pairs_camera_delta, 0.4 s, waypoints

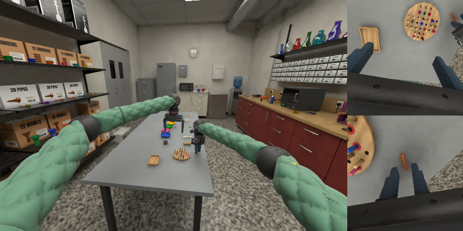R 183 273 982, 0 96 29, 74 -19 65, 24. L 1 102 895, 0 96 29, 98 6 -20, 110. Camera 575, 0 -96 -29

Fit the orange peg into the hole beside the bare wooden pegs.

R: position x=+1 y=+17 z=+5 rotation rx=+0.1 ry=-0.7 rz=-0.4 grip=-1 | L: position x=-1 y=+0 z=+0
